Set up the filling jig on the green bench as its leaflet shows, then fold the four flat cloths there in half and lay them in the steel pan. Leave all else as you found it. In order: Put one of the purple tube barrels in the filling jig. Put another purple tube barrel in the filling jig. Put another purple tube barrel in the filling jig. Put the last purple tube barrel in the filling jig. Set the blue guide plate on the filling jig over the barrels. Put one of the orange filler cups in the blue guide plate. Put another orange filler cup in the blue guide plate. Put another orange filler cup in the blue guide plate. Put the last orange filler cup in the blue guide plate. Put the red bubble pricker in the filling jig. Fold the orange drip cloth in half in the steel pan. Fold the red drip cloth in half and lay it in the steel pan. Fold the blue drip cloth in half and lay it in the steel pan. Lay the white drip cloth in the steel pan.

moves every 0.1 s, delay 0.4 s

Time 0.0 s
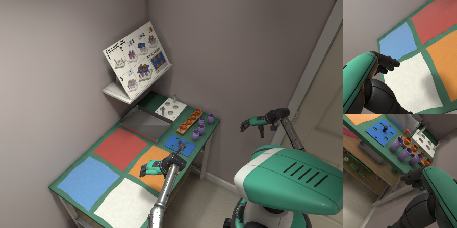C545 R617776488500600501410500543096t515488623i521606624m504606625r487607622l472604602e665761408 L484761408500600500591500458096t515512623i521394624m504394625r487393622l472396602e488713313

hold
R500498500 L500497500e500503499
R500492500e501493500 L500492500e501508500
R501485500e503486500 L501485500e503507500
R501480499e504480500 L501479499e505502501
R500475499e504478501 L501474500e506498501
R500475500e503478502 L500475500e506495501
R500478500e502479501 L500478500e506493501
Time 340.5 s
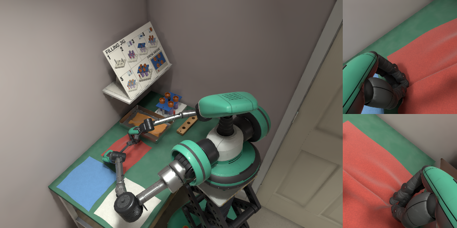C545 R443819506496600496414498551000t515536623i524547625m506546624r490542556l478542551e550757512 L417819468506599515580504441000t517453621i524446625m506451622r490459557l479459551e458754366

Rt500499500m500501501r500499503l500499503 Lt499506502l501501503
Rr500499503l500499503 Lr500500503
Ll500501502
Rr500500502 Lr500500502
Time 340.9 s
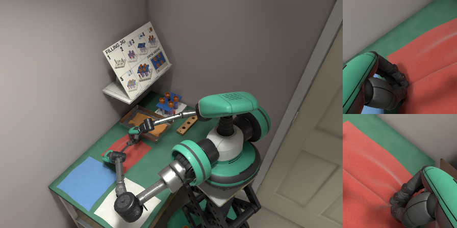C545 R443819507496600496414498551000t515535624i524547624m506546624r490542559l479541553e550757512 L417819468506599515580504441000t516456622i523447625m506451623r490459559l478459553e458754366

Rt500504499i499498499m500499500 Lt499501500i500503499m501499500
Rt500509498i498496498m500497499r500500499l500500499 Lt500496498i499505498m500502499r500500499l500500499
R501502500t501514496i497494497m499494497r500500497l501501498 Lt500491497i498507497m500504498r500500497l501499498
hold
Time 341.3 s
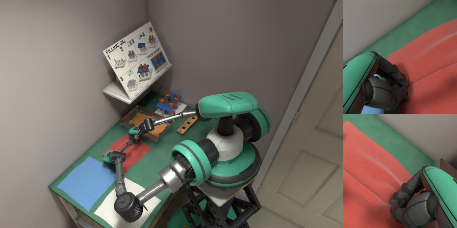C545 R443819507496600496414498551000t515534624i524547625m506546624r490541563l478539557e550757512 L417819468506599515580504441000t516458623i524447626m506451624r490459563l479461557e458754366

Rr500500497l501501498 Lr500500497l501499498
Rr500500497l500500498 L500500500r500500497l500500498
R501501500l500500498 Ll500500498
Rr500501497l500500498 Lr500499497l500500498
Rl500501498 Ll500499498
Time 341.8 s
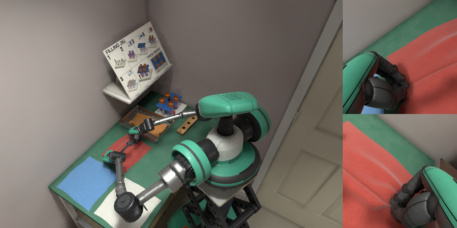C545 R443819506496600496414498550000t515534624i523546624m505545624r490541561l479540555e550757512 L417819468506599515580504441000t516455622i523449625m506452623r490459561l479460556e458754366

hold
Rr500501499l500501499 Lr500499499l500499499
R500500500l500501499 L500499500l500499499
R500497500r499501499 L500496500
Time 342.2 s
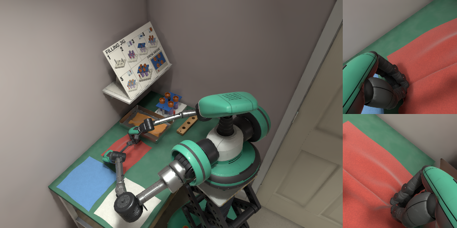C545 R443819506496600496414498551000t515534624i523546624m505545624r490541558l479540553e550757513 L417819468506599515580504441000t516455622i523448625m506452623r490459558l479460553e458754366

R500493500 L500493500r499499499
R501490500 L500490500i499507498
R501488500 L500488500
R500488500 L500488500t500493497
R500489500 L500489500t500492497i498507497m500503499
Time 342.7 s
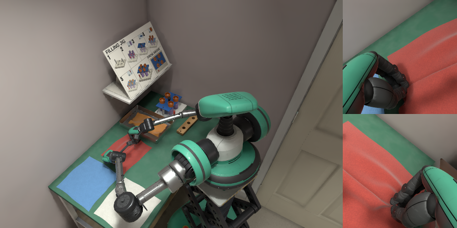C545 R443819506496600496414499551000t515534624i523546624m505545624r490542556l478542551e550757513 L417818468506599515580504441000t516455622i523448625m506452623r490458556l478458551e458753366

R500491500 L500491500
R500494500 L500495500
L500498500
hold
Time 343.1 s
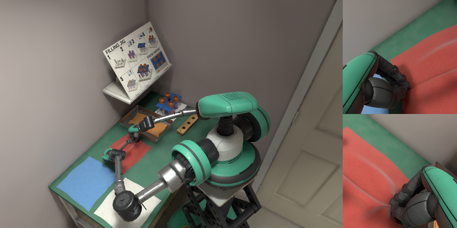C545 R444814506496600496414498551000t515535624i522545624m505544624r490542556l478542551e550755514 L417814468506599515580504441000t516455622i524448626m506452623r489457556l478458551e457750366

L500499500t499495498i498505498m500501499r500499499l500500499
Lt499502501i499502499m500498501
Lt499503500m499498501r500501502l501501501
Lt499502500m499498501r500502503l501501503
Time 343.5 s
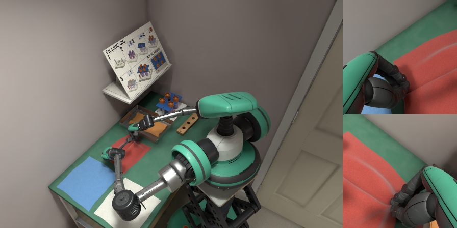C545 R443811506496600496414498551000t515535624i522545624m505544624r490542556l478542551e550754514 L417811468506599515580504441000t517455622i524448625m506453623r489457556l478458551e457748365

Li500502500r500502504l501501504
hold
Lr500500502
Li499502499r500500501
Ll501501501
Lt499499500i499502499m501500500
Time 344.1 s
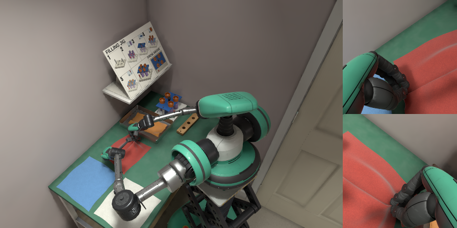C545 R443811506496600496414498551000t515535624i522545624m505544624r490542556l478542551e550754514 L417811468506599515580504441000t516458623i524448625m505451624r490458558l478459553e457748365

Lt499500500i500501499
L502500499t499508502i501493501m501491502r500500502l500500501
L505501497t499522502i502479502m501479502r500502503l500501502
R500501500 L509501493499500500500t499528501i501474501m501470501r500502504l500502503
R500502500 L512502491499501500500t500523500i500477499m500478500l501501503
R501502500 L513502490499501501500i498487498m499486499r500500502
